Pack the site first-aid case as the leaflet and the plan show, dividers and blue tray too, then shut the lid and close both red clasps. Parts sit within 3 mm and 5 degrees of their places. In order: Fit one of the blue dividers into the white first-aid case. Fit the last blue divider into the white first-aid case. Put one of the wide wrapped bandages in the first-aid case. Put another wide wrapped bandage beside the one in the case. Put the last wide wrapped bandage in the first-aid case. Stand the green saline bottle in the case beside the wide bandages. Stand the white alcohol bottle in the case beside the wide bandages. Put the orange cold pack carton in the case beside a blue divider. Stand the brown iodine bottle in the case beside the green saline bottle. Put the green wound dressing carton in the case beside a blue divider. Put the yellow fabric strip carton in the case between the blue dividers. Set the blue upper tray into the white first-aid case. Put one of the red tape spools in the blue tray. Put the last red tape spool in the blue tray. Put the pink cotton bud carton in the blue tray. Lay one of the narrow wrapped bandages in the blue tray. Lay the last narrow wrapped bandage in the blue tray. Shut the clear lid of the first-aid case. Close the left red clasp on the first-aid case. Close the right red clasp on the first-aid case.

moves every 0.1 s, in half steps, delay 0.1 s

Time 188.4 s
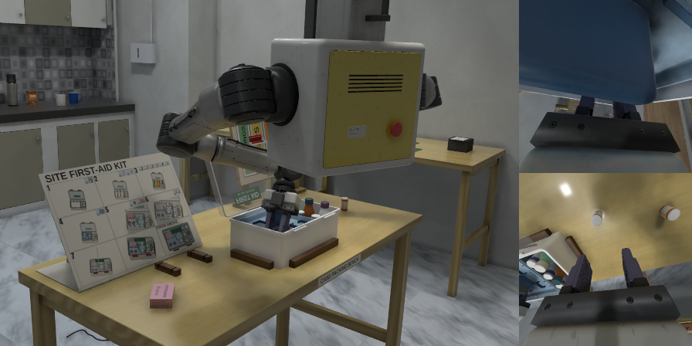C513 R556603700500600500573500569050e630532676 L515623601481587454592500461033e449558601

hold
hold
hold
hold
L502494500
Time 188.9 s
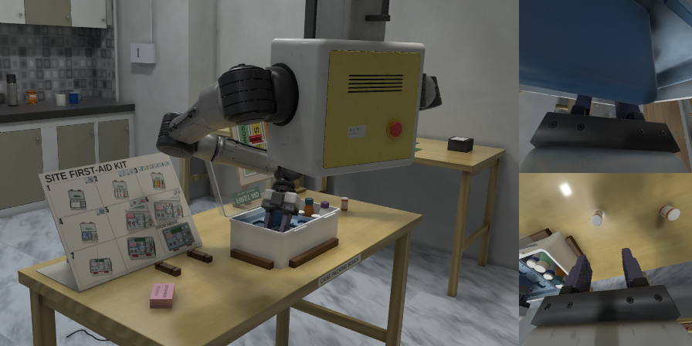C513 R556603700500600500573500569050e630532676 L515623601481587454592500461036e449558601

L500486498
L493472494500498500500
L483464487502496500500
L463458476504492499500
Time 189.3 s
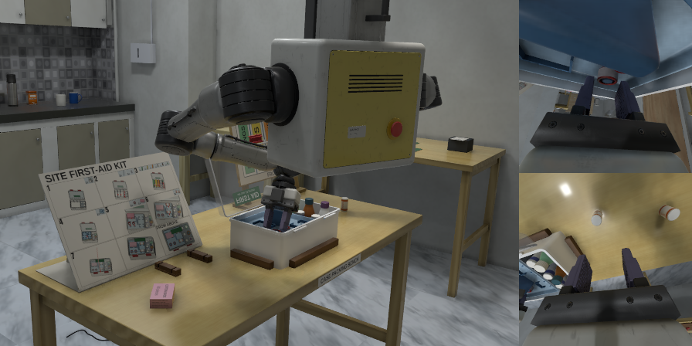C513 R556603700500600500573500569050e630532676 L514619600481587454592500462036e448556601

L447460464506488499536
L430470450506486499500
L420482439509484498500
L418496430509484498500
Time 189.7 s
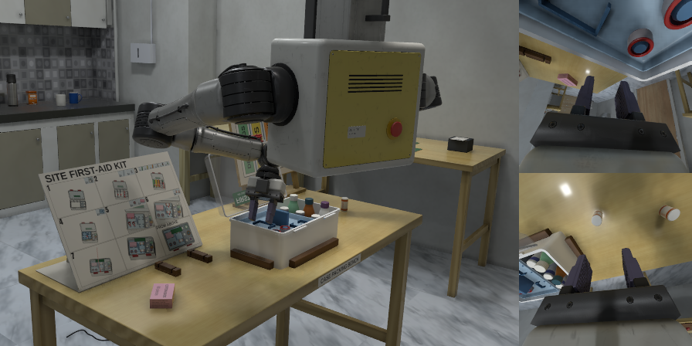C513 R556603700500600500573500569050e630532676 L502612592485589457595501470036e435551594

L417508426509484498500
L420516425509484498500e421486394
L420518425508484500500
L418520424506484499500
